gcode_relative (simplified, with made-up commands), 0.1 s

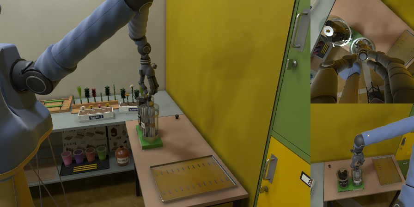R 426 -666 1119, 4 -6 -100, -64 -77 2, 25, tips 0 -23 175, 15 23 177, -15 24 177. Base. Camera -865 -852 1603, 91 10 -39, 11 -99 -2

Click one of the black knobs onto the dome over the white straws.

G91 G1 X0.2 Y-0.1 Z0.3 A0.1 B-0.2 C0.1 S23.6
M100 (thumb) 0.0 -1.6 1.1
M100 (middle) 0.0 0.8 0.9
